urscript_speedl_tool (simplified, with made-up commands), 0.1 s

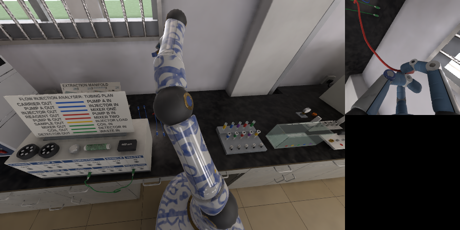R -36 260 704, -19 67 72, -17 -74 65, 14, tips 0 29 103, 8 0 128, -8 0 128. Base. Head -5 47. Camera 748, 0 73 68, 100 0 0

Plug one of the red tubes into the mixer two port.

speedl(in_tool([-0.038, 0.037, -0.071, -0.14, -0.06, 0.06]), a=5)
rq_move(231)
set_thumb([0.000, 0.000, 0.000])
set_index([0.000, 0.000, 0.000])
set_middle([0.000, 0.000, 0.000])
set_base([0.000, 0.000, 0.00])
set_head([0.00, 0.00])
